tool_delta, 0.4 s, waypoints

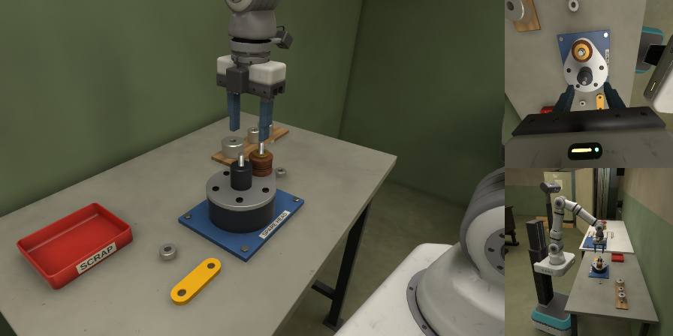R -2 226 515, -1 100 0, 81 1 -59, 56. Base. Camera 432, 1 52 86, 100 -2 0

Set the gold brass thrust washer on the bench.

R559489524500502500500 B500500500
